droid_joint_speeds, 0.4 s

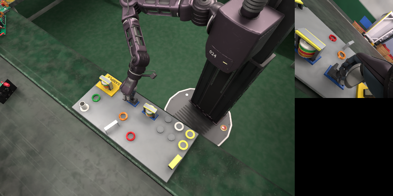R joints 77 65 -105 126 33 -54 70, 439 -190 801, 0 0 -100, 98 21 0, 12, tips 12 26 104, 20 52 106, 5 50 105, -8 36 47, -18 35 42. Torso joints 602. Base. Camera 675 208 1617, -31 -37 -87, -76 65 0

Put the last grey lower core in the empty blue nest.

[-0.16, 0.03, 0.02, 0.02, -0.35, 0.02, 0.20, 1.00, 0.000, 0.000, 0.000, 0.000, 0.000, 0.000, 0.000, 0.000, 0.000, 0.000, 0.000, 0.000, 0.000, 0.000, 0.000, 0.000, 0.000, 0.000, 0.000]
